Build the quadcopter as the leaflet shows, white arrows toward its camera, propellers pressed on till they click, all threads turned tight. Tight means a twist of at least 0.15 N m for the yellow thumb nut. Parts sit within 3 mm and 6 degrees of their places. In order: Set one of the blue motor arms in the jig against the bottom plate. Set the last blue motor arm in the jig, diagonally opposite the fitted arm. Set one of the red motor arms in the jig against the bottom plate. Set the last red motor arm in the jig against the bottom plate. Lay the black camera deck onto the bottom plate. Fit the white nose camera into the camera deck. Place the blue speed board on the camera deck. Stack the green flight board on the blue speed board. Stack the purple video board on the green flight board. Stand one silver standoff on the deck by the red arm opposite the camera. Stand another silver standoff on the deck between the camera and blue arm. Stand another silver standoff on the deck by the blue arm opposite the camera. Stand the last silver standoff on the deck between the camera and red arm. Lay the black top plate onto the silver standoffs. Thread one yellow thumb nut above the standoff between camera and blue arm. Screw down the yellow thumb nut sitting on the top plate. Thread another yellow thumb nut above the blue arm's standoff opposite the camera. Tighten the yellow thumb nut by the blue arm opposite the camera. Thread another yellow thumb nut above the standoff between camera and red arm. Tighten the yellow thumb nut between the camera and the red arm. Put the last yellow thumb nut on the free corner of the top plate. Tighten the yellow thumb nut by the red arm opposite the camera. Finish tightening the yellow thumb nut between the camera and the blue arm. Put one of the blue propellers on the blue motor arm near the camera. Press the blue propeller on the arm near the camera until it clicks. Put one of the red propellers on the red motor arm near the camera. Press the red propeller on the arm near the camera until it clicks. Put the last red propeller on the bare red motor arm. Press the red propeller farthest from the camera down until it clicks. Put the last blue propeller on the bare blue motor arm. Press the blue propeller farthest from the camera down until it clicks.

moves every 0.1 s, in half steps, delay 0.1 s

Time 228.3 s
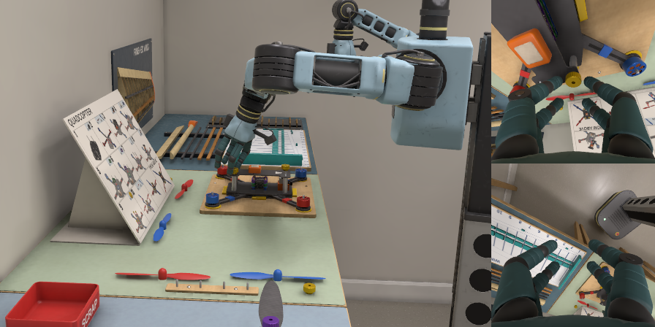C515 R571568738500600500545500411042t519471631i519529631m481529631r481471631e641546739 L487610641466593513463500407028t518522631i519478631m481478631r481522631e514539560

L501500499500504500500t500495500i500505500m500505500r500495500
L501500499500510500500e500496500
L504500499500526500500t500495500m500505500r500495500e500496492
L506498500500544500500t500495500i500505500m500505500r500496500
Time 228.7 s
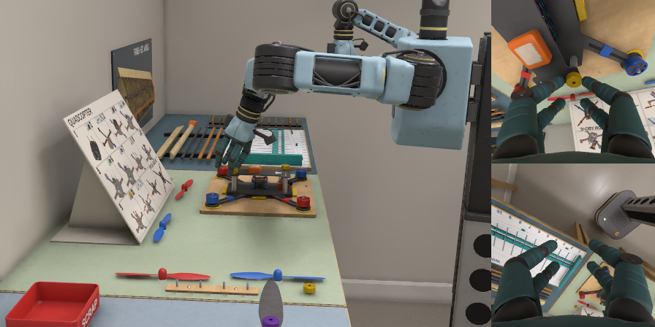C515 R571569738500600500545500411042t519471631i519529631m481529631r481471631e641545739 L488610641467593515458500409020t518518631i519482631m481482631r481518631e514539559

L508498503500570500500t500497499i500504499m500504499r500496499
L510498505501594499500t500493497i500511496m500510496r500489496
L511500506500618497500t500488495i500517493m500516493r500483493
L513500505501636499500t500488495i500518492m500515493r500484493
